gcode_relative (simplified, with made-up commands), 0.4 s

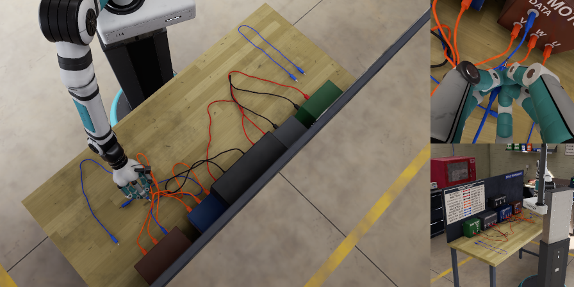R 635 -163 160, 65 19 -74, 6 -98 -21, 3, tips 0 -8 143, 8 -3 144, 4 6 143, -4 13 145, -11 -8 145. Base. Camera 894 -44 1351, -27 15 -95, 37 93 4

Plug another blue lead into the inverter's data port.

G91 G1 X-33.2 Y81.2 Z7.5 A0.5 B-0.3 C0.8 S10.5
